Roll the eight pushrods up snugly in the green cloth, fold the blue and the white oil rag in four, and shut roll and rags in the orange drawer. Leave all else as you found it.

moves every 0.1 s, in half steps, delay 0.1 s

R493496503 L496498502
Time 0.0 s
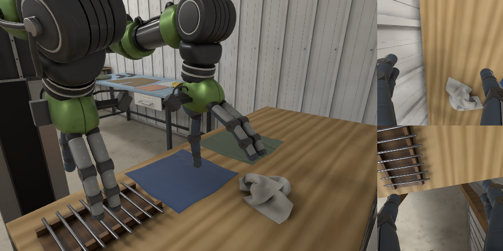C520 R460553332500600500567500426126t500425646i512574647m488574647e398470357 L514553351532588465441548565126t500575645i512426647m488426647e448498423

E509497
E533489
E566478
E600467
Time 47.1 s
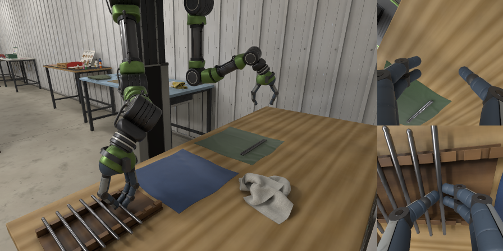C520 R454600380493599492569510572003t500491645i512511646m488511646e446545481 L593577546500600500599500486060t500539646i512462647m488462647e510552597

R517454518501494498500
R533446529502488497500
R554442545505480496500
R571444558505474496500
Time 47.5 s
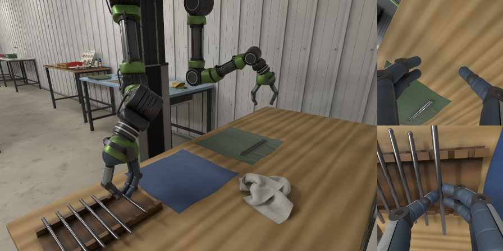C520 R457593383494600493566509575003t500491645i512511646m488511646e447546482 L593577546500600500599500486060t500539646i512462647m488462647e510552597

R587454567505470496500
R598466573504466498500
R604476578504462498500
R607482580504462498500
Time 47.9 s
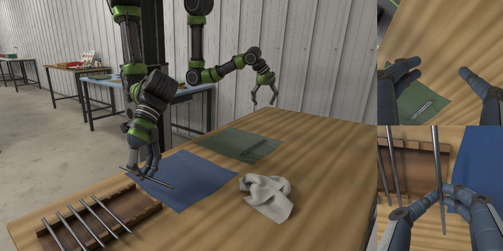C520 R471586393496600494552507585003t500491645i512511646m488511646e448547488 L593577546500600500599500486060t500539646i512462647m488462647e510552597

R607484580504462498500
R609486581504460498500
R609486581504460498500
R607488580504460498500
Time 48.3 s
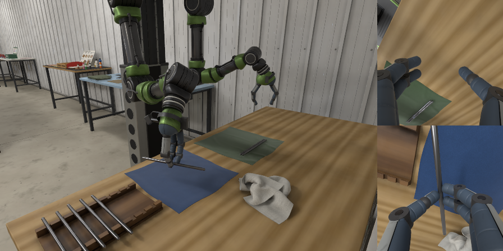C520 R489584406498600496532505594003t500491645i512511646m488511646e450549495 L593577546500600500599500486060t500539646i512462647m488462647e510552597

R607488580504462498500
R609486578504462498500
R610486580504462498500
R609488581504460498500
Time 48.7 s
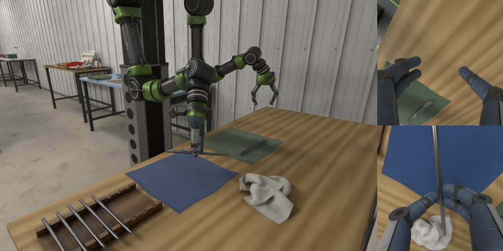C520 R507582419499600497511503599003t500491645i512511646m488511646e452549499 L593577546500600500599500486060t500539646i512462647m488462647e510552597

R605492583504460498500
R600496587504458498500
R596504592503458500500
R592512598503456500500
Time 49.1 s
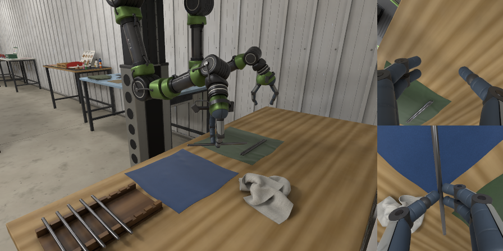C520 R524581432500600499489501599003t500491645i512511646m488511646e456549500 L593577546500600500599500486060t500539646i512462647m488462647e510552597

R586518602501456498500
R582520604501456498500
R581524605501456498500
R581524605500456500500
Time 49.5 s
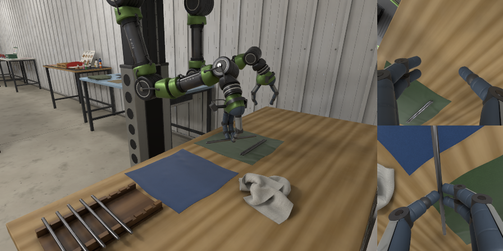C520 R538584448500600499465500594003t500491645i512511646m488511646e458549504 L593577546500600500599500486060t500539646i512462647m488462647e510552597

R581524605501454498500t500511495i500489495m500489495
R580524604501456498500
R574528598501458498500
R567532590501462498500
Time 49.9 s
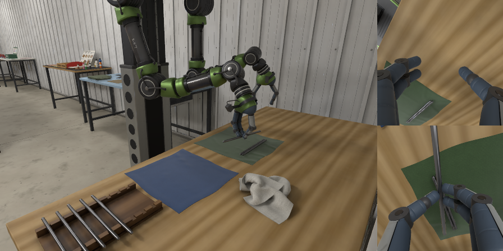C520 R552588465500600499443500582003t500491645i512510646m488510646e461549507 L593577546500600500599500486060t500539646i512462647m488462647e510552597

R557538575501468498500
R544542558501476498500
R531542538500484500500
R519540524500490500500
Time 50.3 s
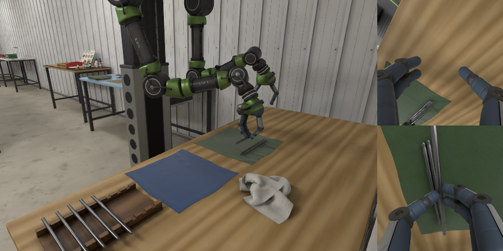C520 R560594476500600500430500572003t500491645i512510646m488510646e464548509 L593577546500600500599500486060t500539646i512462647m488462647e510552597

R510534513
R502528507
R499520502
R497514500
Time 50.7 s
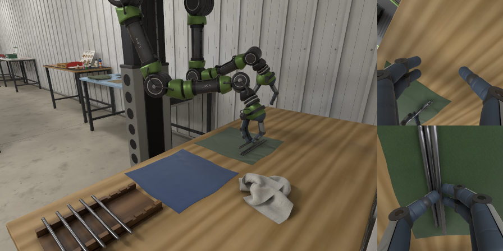C520 R563600479500600500427500569003t500491645i512510646m488510646e466547509 L593577546500600500599500486060t500539646i512462647m488462647e510552597

hold
hold
hold
hold
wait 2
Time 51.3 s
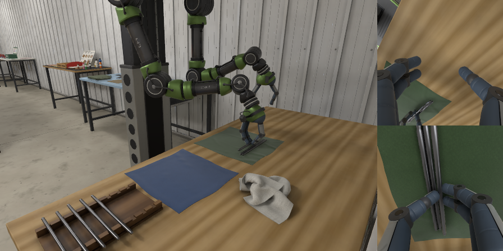C520 R563602479500600500427500569003t500491645i512510646m488510646e466547509 L593577546500600500599500486060t500539646i512462647m488462647e510552597

hold
R496500499
hold
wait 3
Rt500505498i500495498m500495498
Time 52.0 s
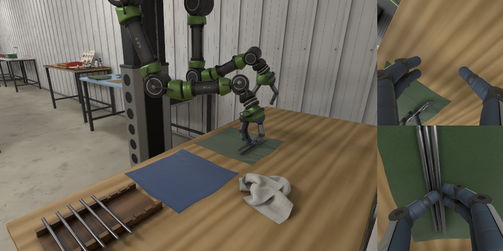C520 R563602478500600500427500569003t500491645i512510646m488510646e465547509 L593577546500600500599500486060t500539646i512462647m488462647e510552597

Rt500501500i500499500m500499500
Rt500499500i500502500m500502500
Rt500497500i500503500m500503500
hold
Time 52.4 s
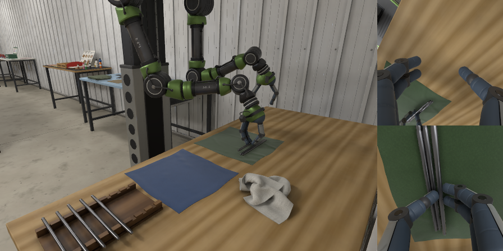C520 R563602478500600500427500569006t500489645i512512647m488512646e465547509 L593577546500600500599500486060t500539646i512462647m488462647e510552597

hold
Rt500498500
Rt500498500
Rt500498500
